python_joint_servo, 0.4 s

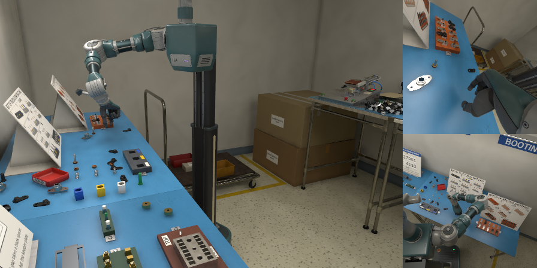R joints 77 44 -109 100 -86 97 31, 385 -213 982, 0 -1 -100, -89 -46 0, 17, tips 15 24 124, 15 69 126, 6 43 74, -10 40 66, -22 39 60. Torso joints 882. Base. Camera 1176 1066 1389, -72 -62 -30, -65 76 1
arm.servo_j([1.351, 0.766, -1.902, 1.740, -1.499, 1.691, 0.536])
arm.gripper.move(0.017)
arm.move_thumb(0.015, 0.024, 0.124)
arm.move_index(0.015, 0.069, 0.126)
arm.move_middle(0.006, 0.043, 0.074)
arm.move_ring(-0.010, 0.040, 0.066)
arm.move_little(-0.022, 0.039, 0.060)
torso.move(0.882)
base.move(0.000, 0.000, 0.000)

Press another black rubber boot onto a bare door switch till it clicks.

arm.servo_j([1.294, 0.470, -1.821, 1.412, -1.370, 1.679, 0.652])
arm.move_thumb(0.016, 0.023, 0.124)
arm.move_index(0.015, 0.070, 0.125)
arm.move_little(-0.021, 0.039, 0.060)
